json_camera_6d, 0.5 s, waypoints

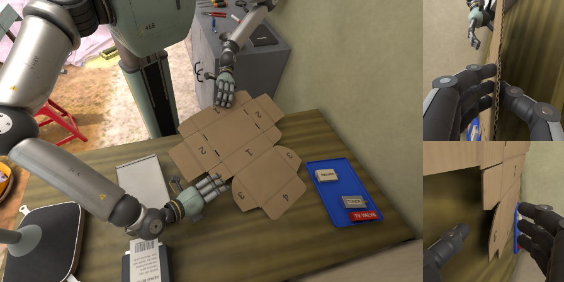R 17 159 629, 74 -23 63, 38 -63 -67, 58, tips 0 -39 145, 23 37 146, 0 37 147, -23 37 147. L 45 -150 778, -12 93 -36, -25 32 91, 0, tips 0 10 144, 23 -4 145, 0 -5 146, -23 -6 145. Base. Camera 674, 2 -56 -82
{"right": {"position": [0.017, 0.159, 0.629], "rotation": [-0.554, -0.741, 0.381, 0.383, -0.633, -0.673], "gripper": 0.058, "thumb": [0.000, -0.039, 0.145], "index": [0.023, 0.037, 0.146], "middle": [0.000, 0.037, 0.147], "ring": [-0.023, 0.037, 0.147]}, "left": {"position": [0.045, -0.150, 0.778], "rotation": [-0.961, -0.199, -0.191, -0.248, 0.321, 0.914], "gripper": 0.000, "thumb": [0.000, 0.010, 0.144], "index": [0.023, -0.004, 0.145], "middle": [0.000, -0.005, 0.146], "ring": [-0.023, -0.006, 0.145]}, "base": [0.000, 0.000, 0.000]}

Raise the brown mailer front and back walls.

{"right": {"position": [0.029, 0.152, 0.637], "rotation": [-0.539, -0.758, 0.367, 0.379, -0.607, -0.698], "gripper": 0.042, "thumb": [0.000, -0.029, 0.145], "index": [0.023, 0.029, 0.146], "middle": [0.000, 0.028, 0.147], "ring": [-0.023, 0.028, 0.147]}, "left": {"position": [0.045, -0.151, 0.775], "rotation": [-0.960, -0.201, -0.193, -0.251, 0.322, 0.913], "gripper": 0.000, "thumb": [0.000, -0.009, 0.133], "index": [0.023, 0.004, 0.141], "middle": [0.000, 0.008, 0.140], "ring": [-0.023, 0.004, 0.141]}, "base": [0.000, 0.000, 0.000]}
